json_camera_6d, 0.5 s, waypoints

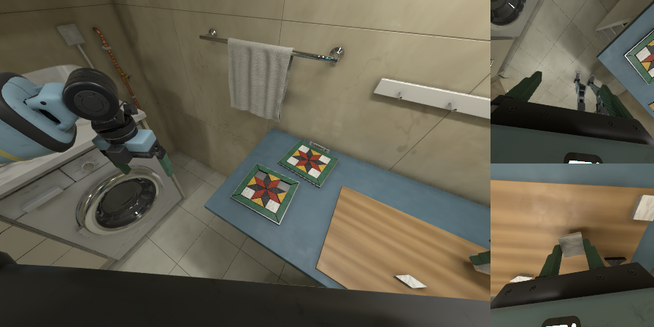R 656 269 439, 1 66 75, 95 23 -21, 42. L -264 18 441, 0 66 75, 100 5 -4, 110. Base. Camera 1353, 0 -66 -75
{"right": {"position": [0.656, 0.269, 0.439], "rotation": [0.307, -0.714, 0.629, 0.952, 0.227, -0.207], "gripper": 0.042}, "left": {"position": [-0.264, 0.018, 0.441], "rotation": [0.065, -0.748, 0.661, 0.998, 0.049, -0.043], "gripper": 0.110}, "base": [0.000, 0.000, 0.000]}

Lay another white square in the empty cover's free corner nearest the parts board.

{"right": {"position": [0.492, 0.199, 0.501], "rotation": [-0.125, -0.744, 0.657, 0.992, -0.098, 0.078], "gripper": 0.036}, "left": {"position": [-0.264, 0.018, 0.441], "rotation": [0.065, -0.748, 0.661, 0.998, 0.048, -0.043], "gripper": 0.110}, "base": [0.000, 0.000, 0.000]}
